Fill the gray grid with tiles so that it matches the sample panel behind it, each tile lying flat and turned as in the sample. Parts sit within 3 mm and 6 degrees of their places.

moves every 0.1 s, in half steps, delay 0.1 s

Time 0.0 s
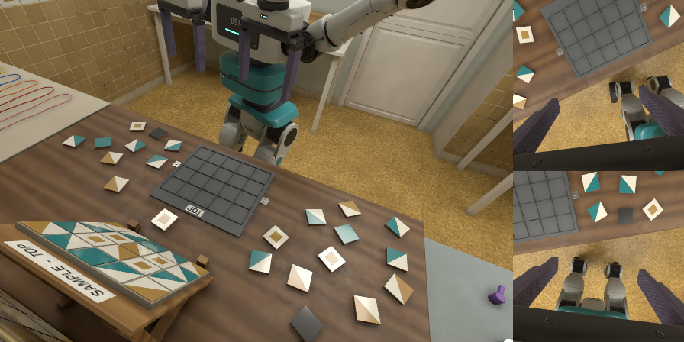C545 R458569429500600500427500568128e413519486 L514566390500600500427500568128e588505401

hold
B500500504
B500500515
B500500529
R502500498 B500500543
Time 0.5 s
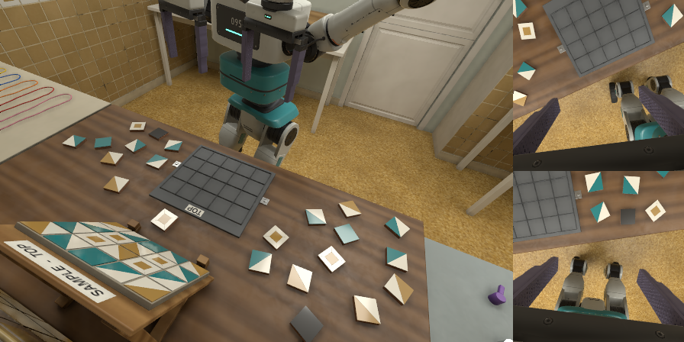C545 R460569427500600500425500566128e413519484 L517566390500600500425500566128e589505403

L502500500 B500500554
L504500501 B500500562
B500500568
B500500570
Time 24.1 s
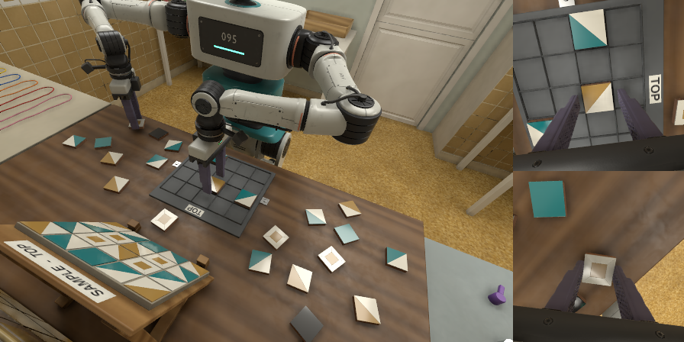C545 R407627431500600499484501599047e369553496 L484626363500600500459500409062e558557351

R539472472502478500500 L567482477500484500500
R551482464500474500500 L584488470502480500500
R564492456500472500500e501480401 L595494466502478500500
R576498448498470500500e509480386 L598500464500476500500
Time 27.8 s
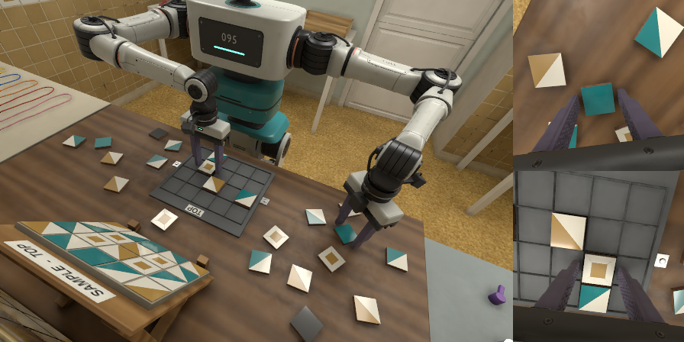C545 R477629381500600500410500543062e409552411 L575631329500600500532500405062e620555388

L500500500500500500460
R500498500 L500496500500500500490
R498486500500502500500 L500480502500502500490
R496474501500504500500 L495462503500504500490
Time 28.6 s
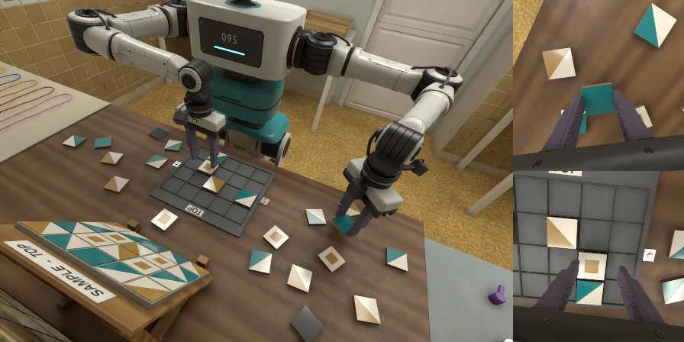C545 R473623382500600500413500549062e405549414 L571623332500600499526499403047e620555388

R411496521502524500500 L417492561502522500500
R398500525502524500500 L412498562502524500500
R394500526500524500500 L412500562502524500500
R394500526500524500500e433492582 L412500562502524500500e467494454
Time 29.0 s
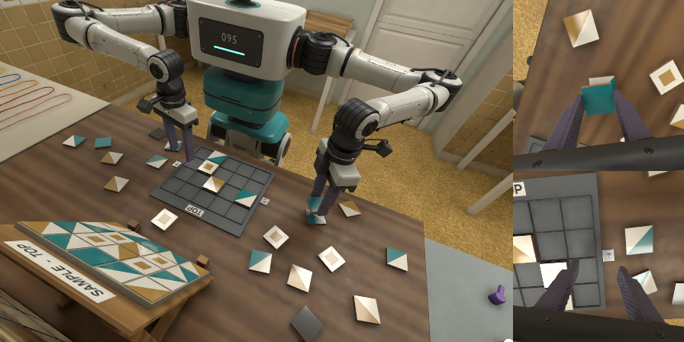C545 R454622387501600500423501563062e389548426 L553620345500600500509500400047e617555383

R396502527502524502500e441494581 L412500562500524502500e458492448
R396500527502526502500 L412500562500522502500e449498445
R394502526502526500500 L412502562502522500500e438502439
R394502524502524500500 L412502562502524500500e426500437
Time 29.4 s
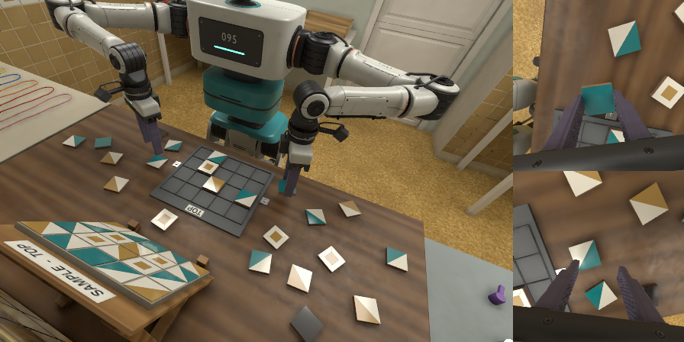C545 R430622394501600500437501577062e376548445 L533620359500600499491499400047e607554372

R394502524500524502500 L412502562502524500500
R396502525500524502500 L414502562502524502500
R400504525502524502500 L414502562502522502500
R409504523502522500500 L415502560500520502500
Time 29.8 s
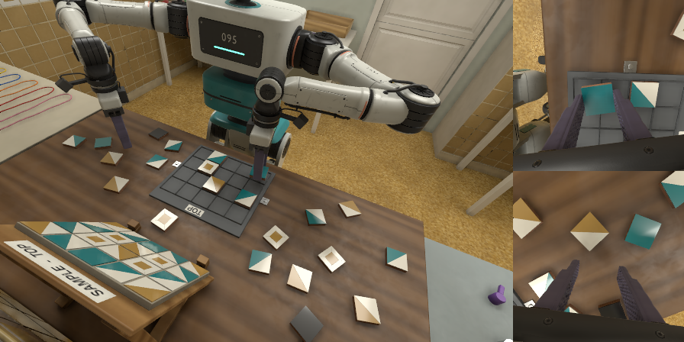C545 R407622400501600500452501588062e369550465 L514621373501600500472500404047e587555358

R424502519500518500500 L424504552500516500500
R441502514500514502500 L440504542502514500500e418498482
R462502510500510502500 L461502528502510502500
R479502504500506502500 L477500516
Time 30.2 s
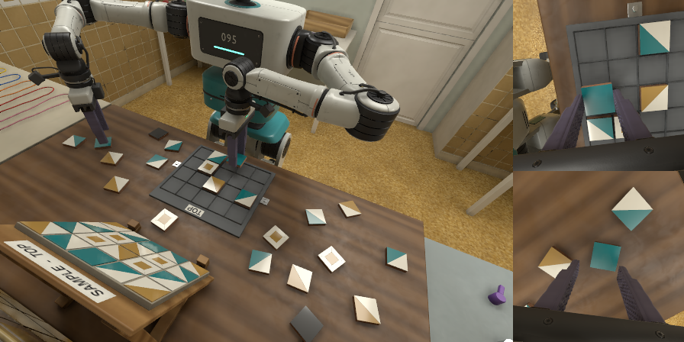C545 R390623404501600500465501594062e367551476 L498622385501600500460500408047e564555352

R491500503 L489500506500502502500
L498500502
hold
hold
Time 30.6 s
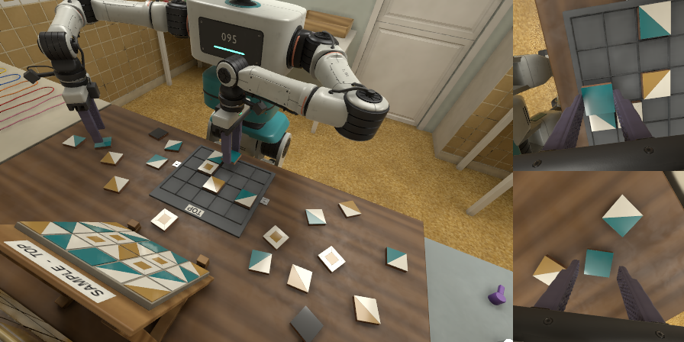C545 R387623405500600500468500595062e367551478 L495622388500600500457500409047e560555351

R500516498 L500516500
R500532500 L500530500
R500534500 L500530500
R500526500 L502524498
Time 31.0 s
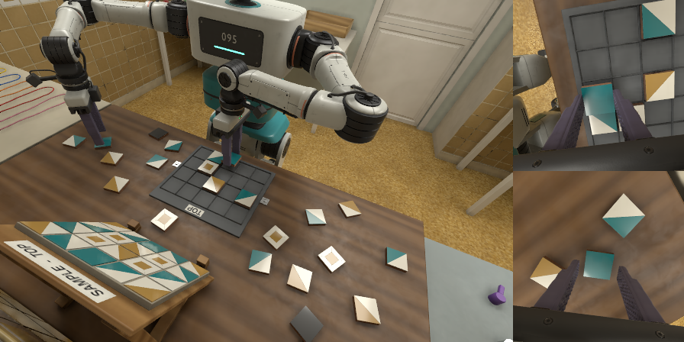C545 R387627405500600500468500595062e367552478 L495625388500600500458500409047e560557351

R500518500 L502518500
R500512500 L500510500
R500506500
L500502500
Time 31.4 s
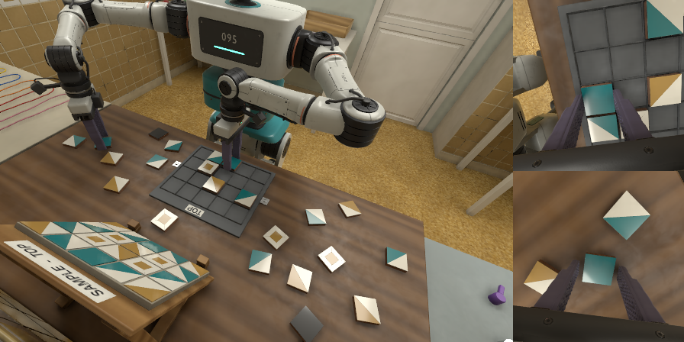C545 R387631405500600500468500595062e367554477 L495629387500600500458500409047e561560351

R500500500500500500460 L500500500500500500515
R500500500500500500460 L500500500
R500500500500500500460
R500500500500500500460
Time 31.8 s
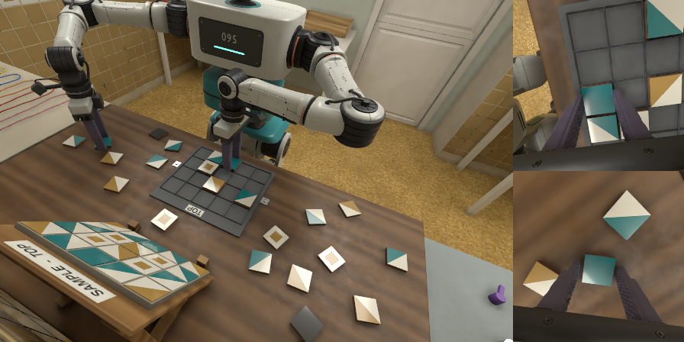C545 R387631405500600500468500595048e367554477 L495629387500600500458500409057e561560351

R500500500500500500490
R500500500500500500490
R500496500500498500490 L500498500
R502478500 L502486500500502500500
R507460497500496500500e501482496 L505474497500504500500e504492501
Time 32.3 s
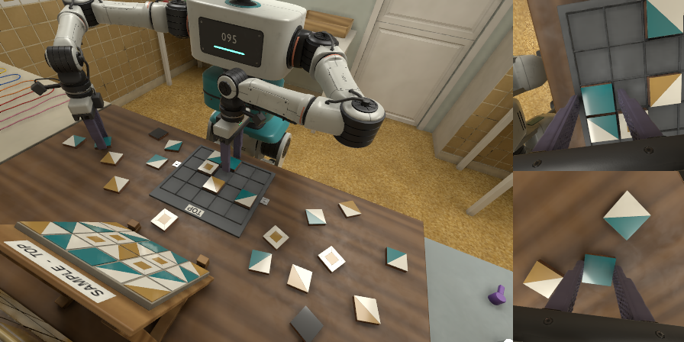C545 R387631405500600500467500594047e367554477 L495629387500600500457500410062e561560351

R527458484500490500500e502478478 L515470482500506500500e524482502
R550462470500486500500 L530474465500508500500e550478506
R572472458502482500500 L550482444500512500500e579484516
R590482450500478500500 L563488430500516500500e595488524
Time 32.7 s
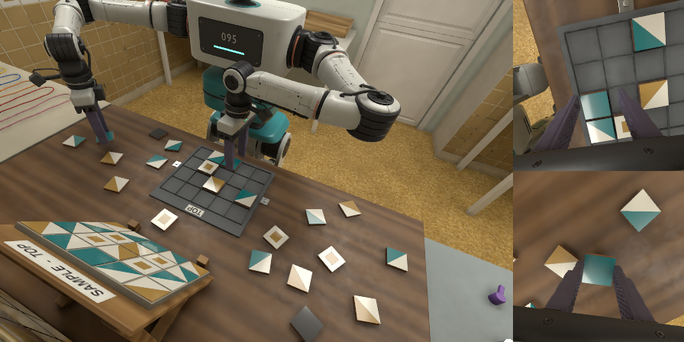C545 R394622400500600499459500591047e368550473 L500623382500600500452500412062e567556352

R594492447500478500500 L570494423500516500500
R594496447500476498500 L571498419500516498500
R594500447498476498500 L571500419500518498500
R592502447498476498500 L573502419500518500500
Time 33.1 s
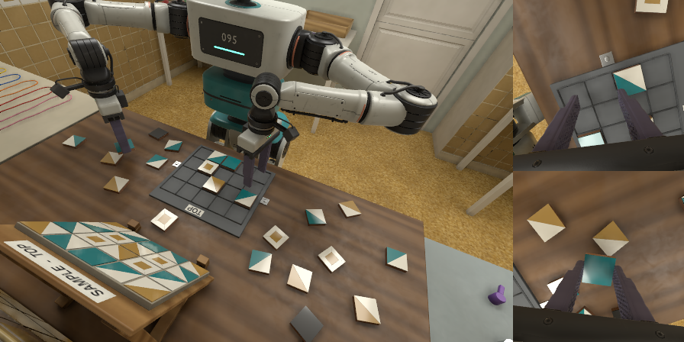C545 R415620388500600500443500582047e372548453 L515622364500600500442500419062e588555359

R592500447498476500500e551492413 L573502419498516500500
R594500447498474500500 L573502419498518498500
R592500447498474500500 L573500419498518498500
R592500447500476498500 L571500419498518500500
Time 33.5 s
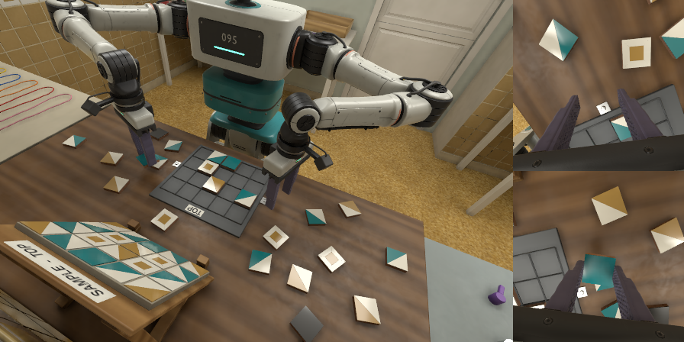C545 R436620376500600500428500570047e383547433 L531622346500600501431500428062e602555367

R594500447498476500500 L571502417498518500500
R594502447498476500500 L571502417498516500500
R592504447498476500500 L571502419498516498500e507496505
R590504447498478500500 L570504421498516498500e500494500
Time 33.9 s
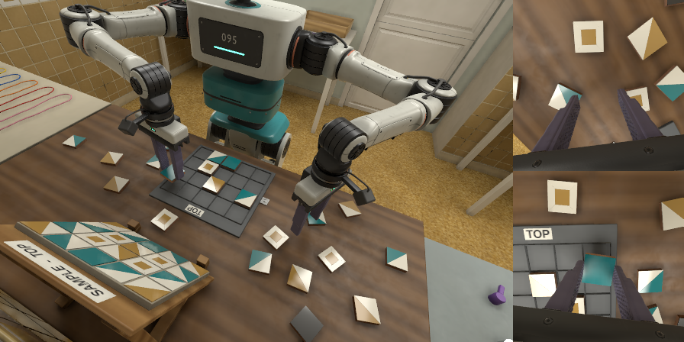C545 R457621364500600501417500555047e400548417 L547622327499600501422500437062e607556372

R586502450498482500500 L561504429498512500500e497496495
R578502457498486500500 L550504444498510500500
R556502469498492500500 L531502463498508500500
R532502479498494498500 L518502479
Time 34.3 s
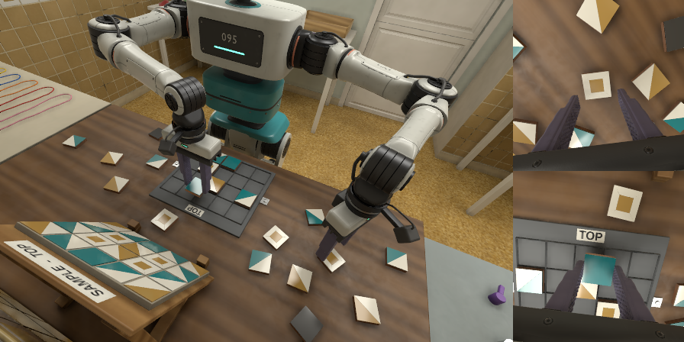C545 R475621354500600501410499544047e420550406 L559623313499600501417500444062e606555371

R512502490 L508500491498502498500
hold
hold
hold
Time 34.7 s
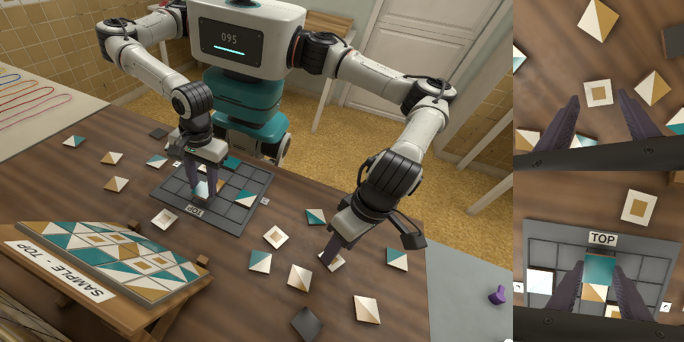C545 R478622352501600500409501542047e425550405 L561623311500600500416500446062e606555371

R498514500 L500516500
R498528500 L498532500
R500530500 L498532500
R500526500 L500526500
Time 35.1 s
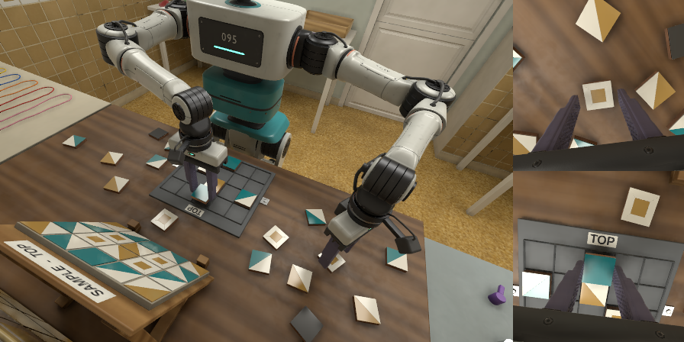C545 R478626352501600500409500542047e424552405 L560628311500600500416500446062e606556371

R500518500 L500518500
R500510500 L500512500
hold
hold
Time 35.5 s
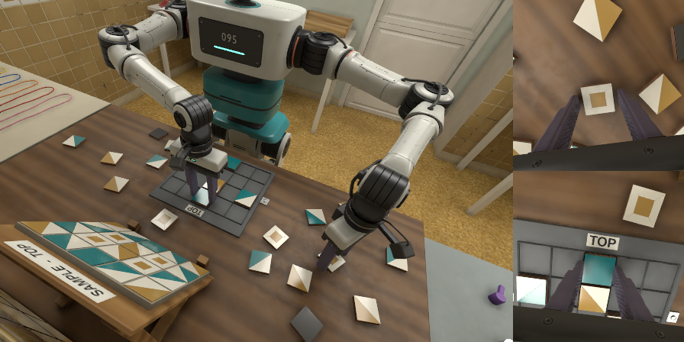C545 R478629352501600500409500542047e425554405 L560631311500600500416500446062e605557371

R500500500500500500515 L500500500500500500460
L500500500500500500460
L500500500500500500460
hold
L500500500500500500460
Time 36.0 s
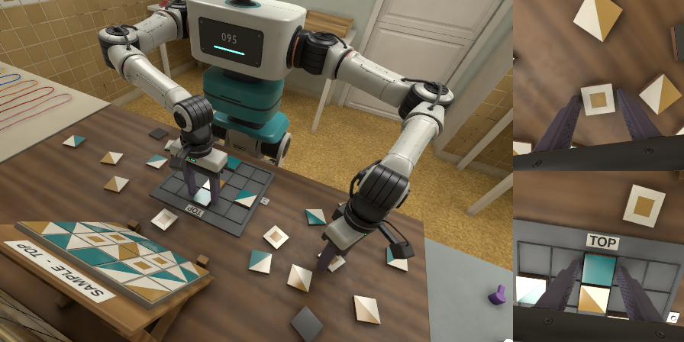C545 R478629352501600500409500542062e425554405 L560631311500600500416500446050e605557371

L500500500500500500490
R500498500500502500500 L500496500500498500490
R500486502500508500500 L500478502500498500490
R495474503500514500500 L495460503500496500500
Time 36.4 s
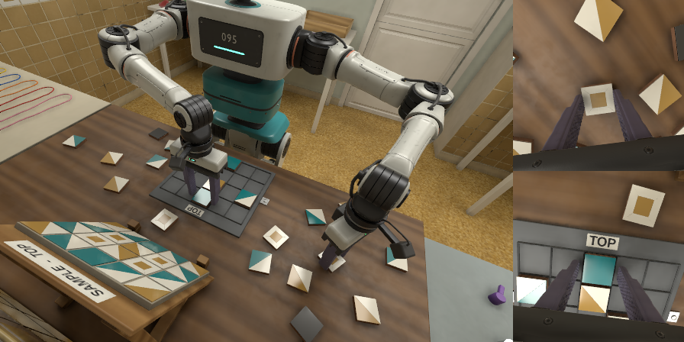C545 R478629352501600500410500544062e425554405 L560631311500600500417500445047e605557371

R478470510500524500500 L484458511500492500500
R458474517500534500500 L470462519500490500500
R436482528500538500500 L454472533500486500500
R419488535500538500500 L438482542502484500500
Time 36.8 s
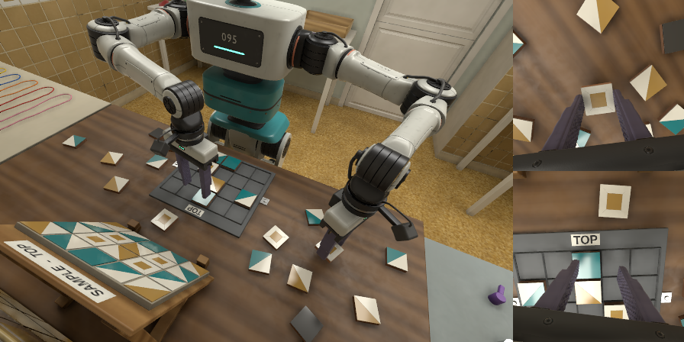C545 R471623355500600500421501562062e419551407 L556622314500600499420500440047e606555371

R408494539502536500500 L424492552502482500500
R405500543502536500500 L415498558500482500500
R405500543502538500500 L412500562500482500500e475496478
R405500543502538500500e429488557 L412500562502480502500e468494472
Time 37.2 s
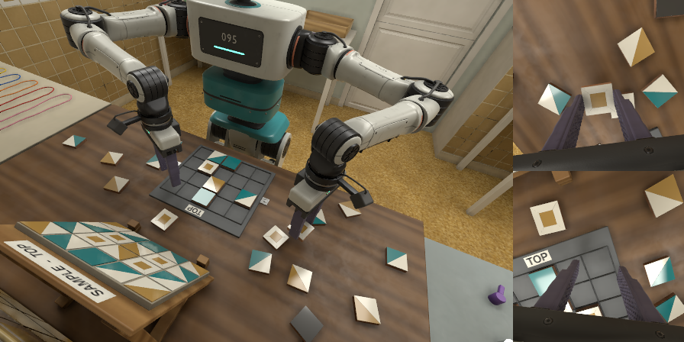C545 R451622364500600499442501582062e400549416 L539620327501600499429500429047e602555368

R405502543502538500500 L412500562502480502500e460498471
R406502541502538500500 L412502562502480500500e451500467
R406502541502536500500 L412502562500480500500e443500466
R406502541500536500500 L413502560500480502500e439500467
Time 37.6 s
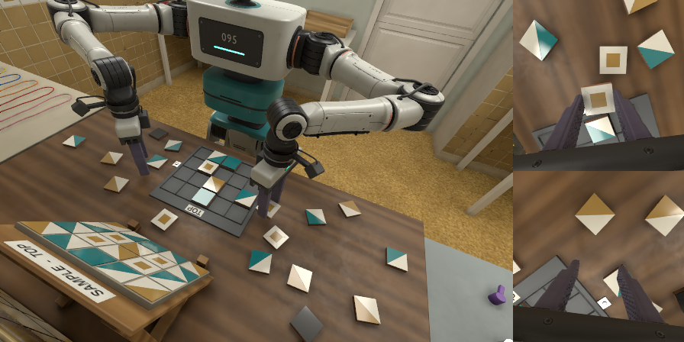C545 R430622374501600500469500595062e385547431 L519621341501600500441500419047e593554361

R405502543500538500500 L417502557502482502500
R408502541502538502500 L424504554502484502500
R421504535502536502500 L435504546500486502500
R436504530502534500500 L451502534500488500500
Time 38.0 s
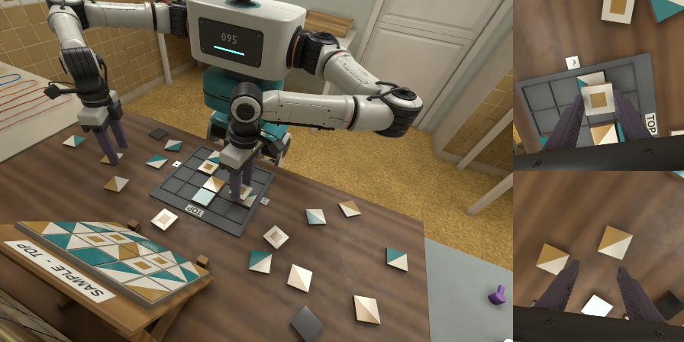C545 R409623383500600499497501600062e374548448 L502621354500600500452500412047e578555355

R456504521502526500500 L468502521500492500500
R474502512500516500500 L482502511500496502500
L493502505502498502500
R498500500 L498500502
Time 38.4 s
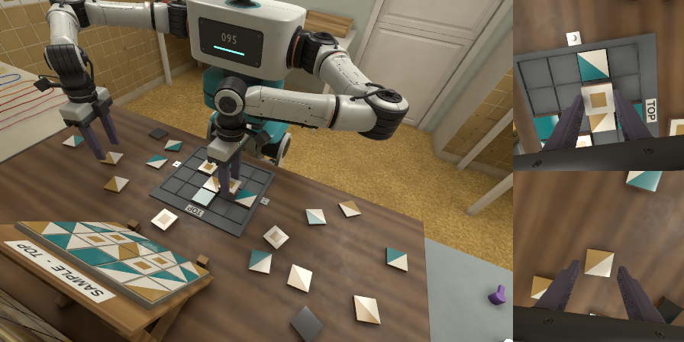C545 R401623387501600499514501599062e371549456 L495622358500600500457500410047e570555353

hold
R500500500
R500502500 L500502500
R500516500 L500514500
R500530500 L500528500
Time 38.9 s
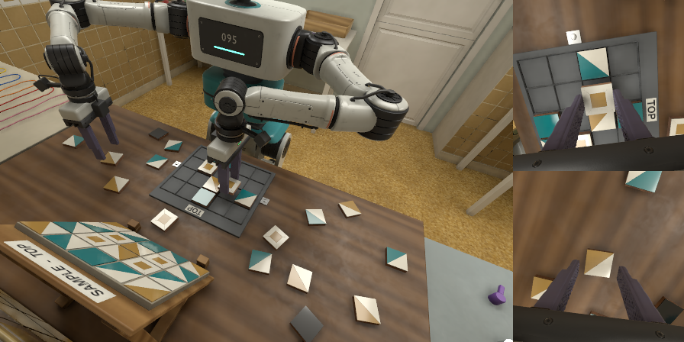C545 R401623387500600499514501599062e371549456 L495622358500600500457500410047e570555353

R500530500 L500530500
R500526500500502500500 L500524500
R500518500 L500518500
R500512498 L502512500
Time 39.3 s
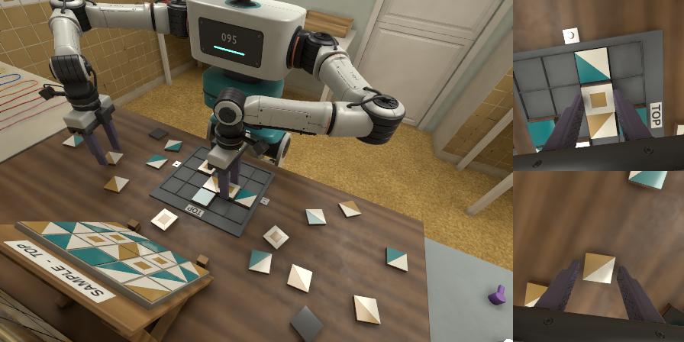C545 R401630387500600500515500599062e371552456 L495628358500600500457500410047e570558353

hold
hold
R500500500500500500460 L500502500500500500515
R500500500500500500460
R500500500500500500460
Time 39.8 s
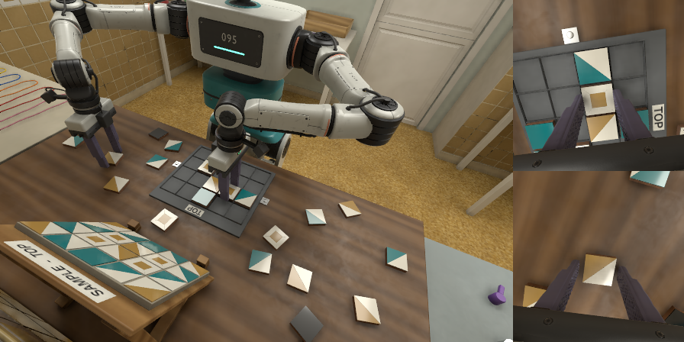C545 R401631387500600500515500599062e371552455 L495629358500600500457500410047e570559353

hold
R500498502500500500490
R500498502500500500490
R500496500500500500490 L500496500
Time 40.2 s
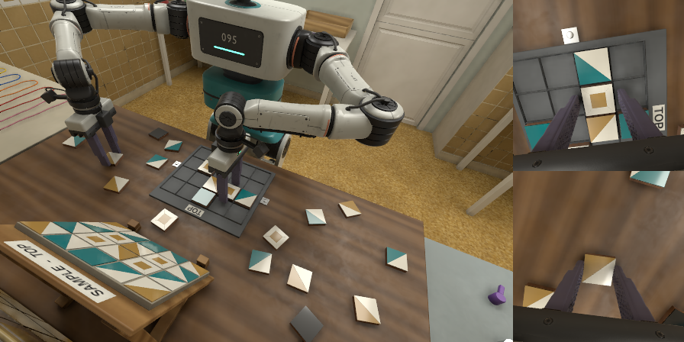C545 R401631387500600500515500599047e371552455 L495630358500600500457500410062e570559353

R502480498 L500484500500498500500
R506462499500502500500 L506472499500494500500
R523458498500504500500 L525470498500490500500
R546462494500506500500e510478477 L545476498500486500500
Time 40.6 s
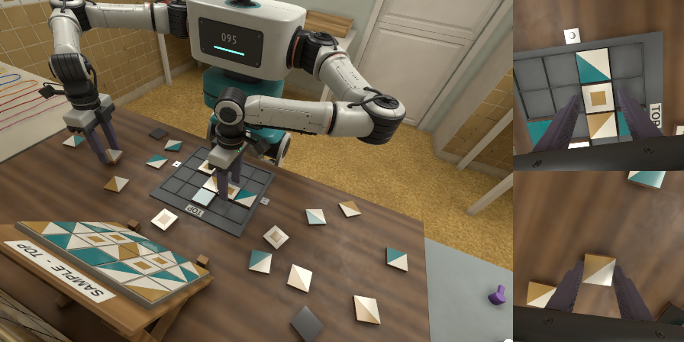C545 R401627387500600500516500599047e371551456 L496626358500600500459500409062e571558353

R573472490502506500500e517478460 L572482492500482500500
R593484490502508500500e526482446 L593488492500480498500
R605492490500510500500e533490437 L603494491500478498500
R608498488500510500500 L607500490500476500500
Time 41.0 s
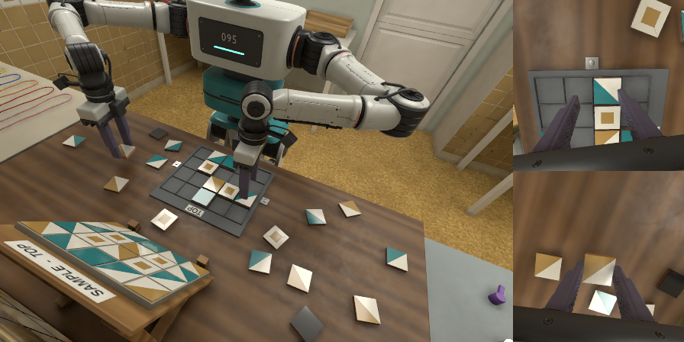C545 R416621385500600500521500598047e375546447 L511622356500600500472500404062e586556358

R608500488500510498500 L607502490500474500500
R608500486498510498500 L607502492500474498500
R608500486498510500500 L607500492500476498500
R608502488500510500500 L607500490500476498500
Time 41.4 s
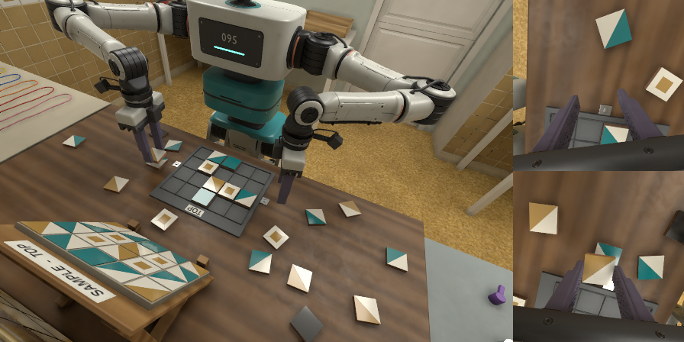C545 R441620382500600500529500596047e385546431 L535622354499600500491500400062e608555373

R608502488500510498500 L609502490502476498500
R608502488498510498500 L607502490502476498500
R608502488498510498500e580496447 L607502490500476500500
R606502488500508500500e585494452 L605504492498478500500e533498579
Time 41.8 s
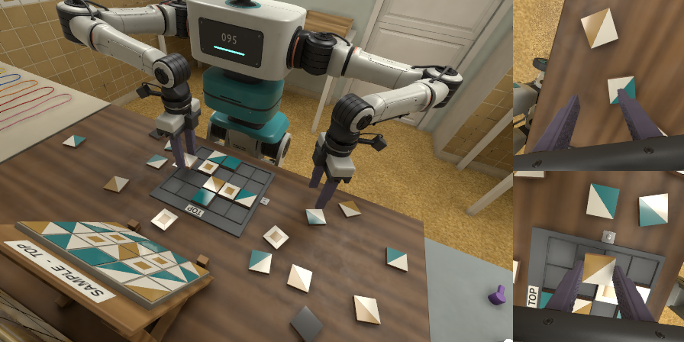C545 R465621379500600500536500593047e400546417 L559622351500600500510500400062e622554392

R591502489498506500500 L590506493500482498500
R575504491498506498500 L572504494500486498500
R550502492498504498500 L549502496500492498500
R527502497 L529500497500494498500
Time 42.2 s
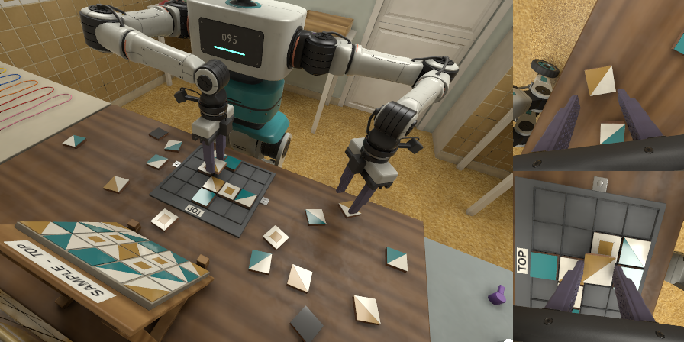C545 R485621376500600500542500591047e418545408 L579623349499600500524500403062e628554406

R511500498 L513500498
R502500498
hold
L500500500
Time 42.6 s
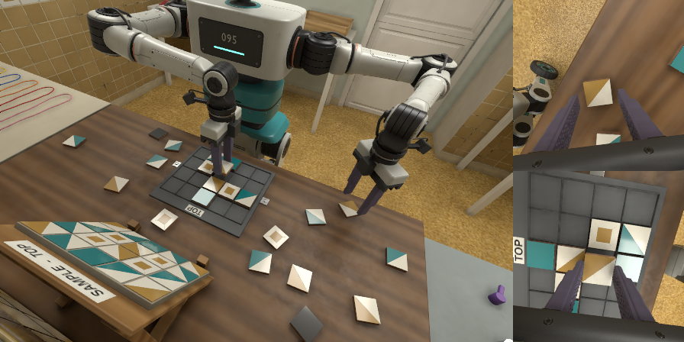C545 R489622375500600500542500591047e421546406 L583623349500600500526500404062e629554408

R500502500 L500502500
R500512500500502500500 L500516500
R500524500 L500530500
R500526500 L500532500
R500522502 L500526502
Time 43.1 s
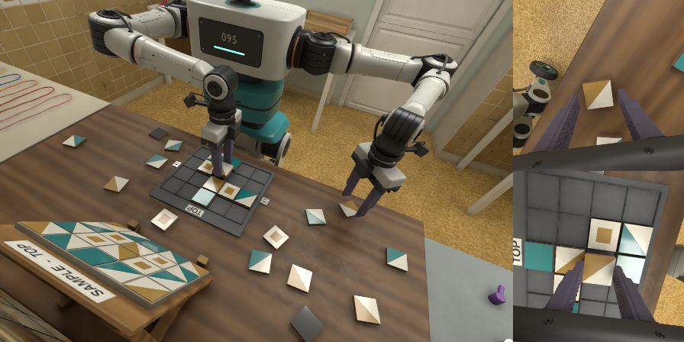C545 R489624375500600500543500590047e421547406 L583627349500600501526500403062e629553408

R500514502 L500518502
R500508500 L500512500
hold
hold
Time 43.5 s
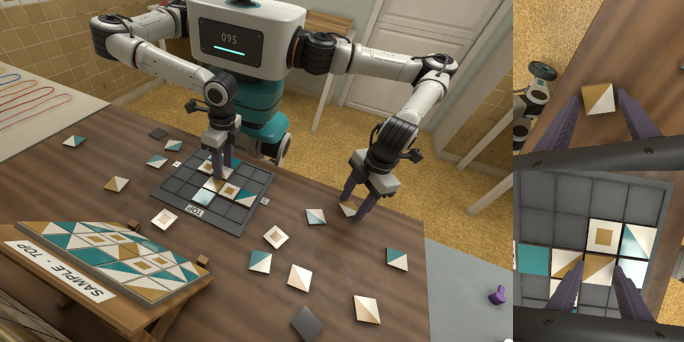C545 R489628375500600500543500590047e421549406 L583631349500600501526500403062e629553407

R500500500500500500515 L500500500498500500460
L500500500498500500460
L500500500500500500460
hold
